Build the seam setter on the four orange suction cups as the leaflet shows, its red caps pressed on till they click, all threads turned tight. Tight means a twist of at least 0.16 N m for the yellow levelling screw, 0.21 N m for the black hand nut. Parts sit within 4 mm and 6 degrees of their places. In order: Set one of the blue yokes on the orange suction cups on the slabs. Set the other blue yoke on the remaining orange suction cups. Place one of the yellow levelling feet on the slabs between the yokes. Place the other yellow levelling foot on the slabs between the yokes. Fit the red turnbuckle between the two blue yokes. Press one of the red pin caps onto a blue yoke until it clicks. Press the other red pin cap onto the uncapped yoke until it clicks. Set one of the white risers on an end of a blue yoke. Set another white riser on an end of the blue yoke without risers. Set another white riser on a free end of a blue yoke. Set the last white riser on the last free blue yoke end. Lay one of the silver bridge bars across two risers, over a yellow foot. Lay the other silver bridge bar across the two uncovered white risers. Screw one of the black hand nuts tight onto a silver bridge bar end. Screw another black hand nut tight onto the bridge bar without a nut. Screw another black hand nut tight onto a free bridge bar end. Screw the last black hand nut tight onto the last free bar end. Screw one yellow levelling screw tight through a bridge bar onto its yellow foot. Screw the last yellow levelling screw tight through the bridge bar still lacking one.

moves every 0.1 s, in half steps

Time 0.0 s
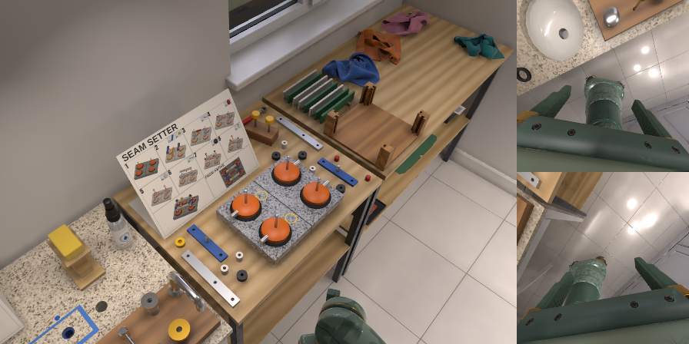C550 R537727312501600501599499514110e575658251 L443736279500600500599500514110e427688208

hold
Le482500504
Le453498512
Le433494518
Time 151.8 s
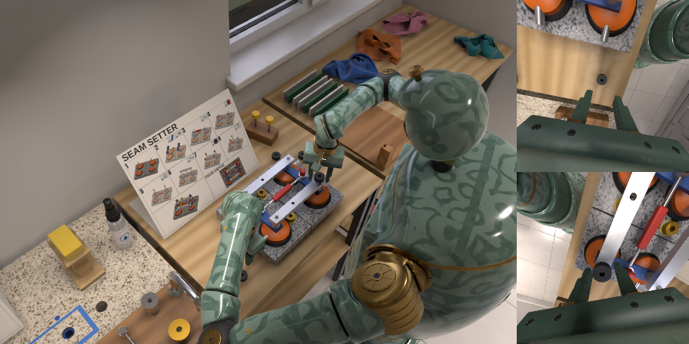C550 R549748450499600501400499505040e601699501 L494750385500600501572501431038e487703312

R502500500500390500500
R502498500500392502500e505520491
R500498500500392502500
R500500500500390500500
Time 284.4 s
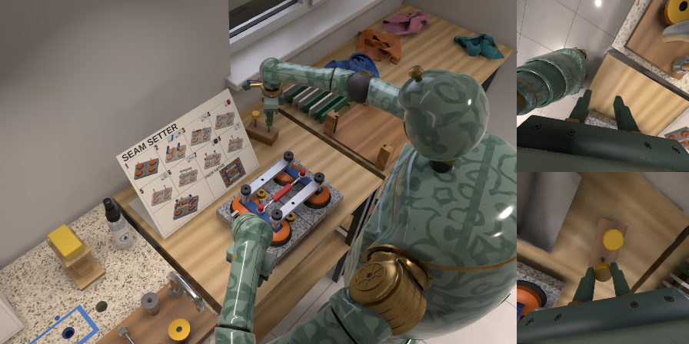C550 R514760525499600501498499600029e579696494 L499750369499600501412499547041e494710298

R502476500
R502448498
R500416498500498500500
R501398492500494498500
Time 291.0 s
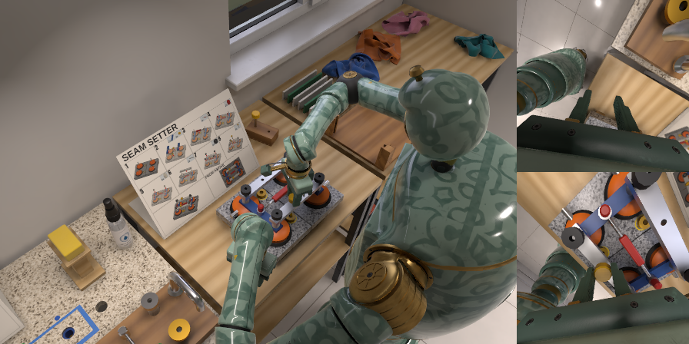C550 R529746428500600501475499597029e569691488 L499750369499600501412499547041e494710298

R498500500502612500500
R498500500502612502500
R498500500502612502500e494476503
R498500500502612500500
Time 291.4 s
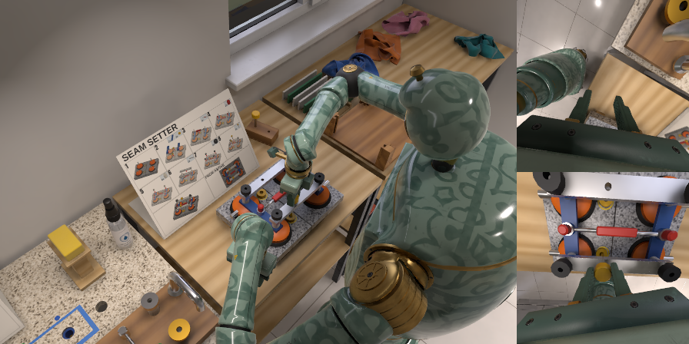C550 R529746428500600500555500584029e568686489 L499750369499600501412499547041e495710298

R498500500502608500500
R498498500502590500500
R498498500502568500500e496488500
R498498500500540500500
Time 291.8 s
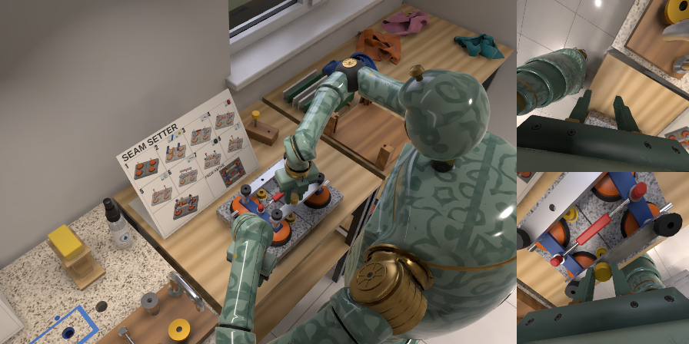C550 R529746429500600501595500532029e567682489 L499750369499600501412499547041e495710298

hold
hold
R498498500500500500510
hold
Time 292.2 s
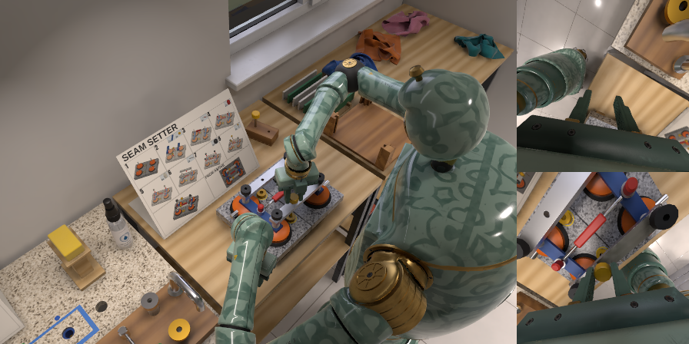C550 R529746429500600500597500526030e567682489 L499750369499600501412499547041e494710298

hold
hold
R502500498500496500500
R502500498500474500500
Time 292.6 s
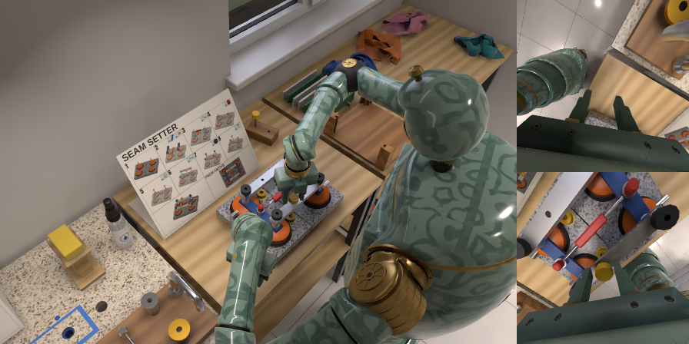C550 R529746428500600500596500527039e567682489 L499750369499600501412499547041e494710298

R502500500500448500500
R502500500500420500500
R500500500500398500500
R500500500500388500500e508528501
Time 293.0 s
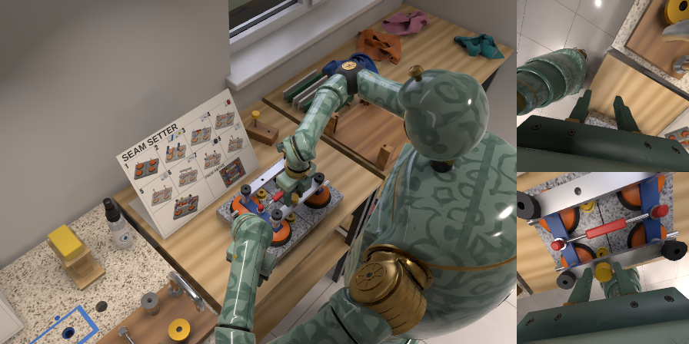C550 R529746428500600501567500575039e567684489 L499750369499600501412499547041e494710298

R500500500500388500500
R502500500500388500500
R502498500500388500500e508528497
R500498500498388500500
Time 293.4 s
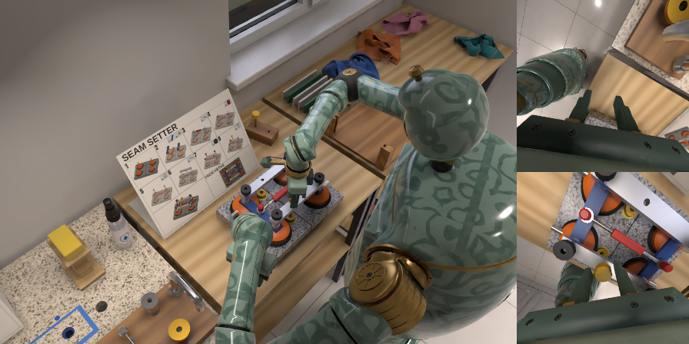C550 R529746429499600501488499599039e569691488 L499750369499600501412499547041e495710298

R500500500500386498500
R502502500500388500500e503526494
R502500498500388500500
R502500500500388500500e507530493
